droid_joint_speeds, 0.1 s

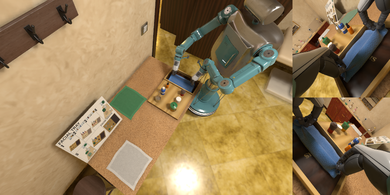R joints 36 19 -44 83 45 -60 -18, 501 -67 64, 0 0 -100, 60 80 0, 0, tips 19 43 123, 21 57 126, 5 51 123. L joints 63 18 -105 110 25 -103 128, 371 74 67, 0 0 -100, -87 -49 0, 0, tips 14 -45 122, 22 -54 125, 2 -51 123. Torso joints 389. Base. Camera 993 707 1223, -12 -45 -89, -97 25 1

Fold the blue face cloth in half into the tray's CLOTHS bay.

[-0.05, 0.03, 0.00, 0.02, 0.00, 0.03, -0.02, 1.00, 0.000, 0.000, 0.000, 0.000, 0.000, 0.000, 0.000, 0.000, 0.000, -0.05, -0.05, -0.02, -0.05, -0.04, -0.01, 0.03, 1.00, 0.000, 0.000, 0.000, 0.000, 0.000, 0.000, 0.000, 0.000, 0.000, 0.000, 0.000, 0.000, 0.00]
